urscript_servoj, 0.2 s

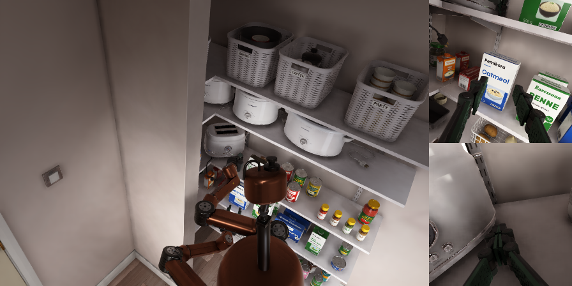R joints 110 -4 118 115 139 18 -49, 607 -696 950, 22 -91 -36, -97 -23 0, 0. L joints 92 7 -104 95 -33 -45 -60, 446 -407 802, 35 -93 -15, -94 -35 0, 50. Torso joints 212. Camera -77 732 2384, 41 -64 -65, -80 -59 8
servoj([1.9127, -0.0633, 2.0517, 2.0155, 2.4305, 0.3155, -0.8524]) # right
rq_move(255) # right
servoj([1.6092, 0.1258, -1.8154, 1.6557, -0.5728, -0.7811, -1.0489]) # left
rq_move(163) # left
set_torso([0.212])

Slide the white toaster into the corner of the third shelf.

servoj([1.8692, -0.0575, 2.0066, 1.9858, 2.4774, 0.3897, -0.8919]) # right
rq_move(254) # right
servoj([1.6114, 0.1265, -1.8148, 1.6581, -0.5706, -0.7830, -1.0506]) # left
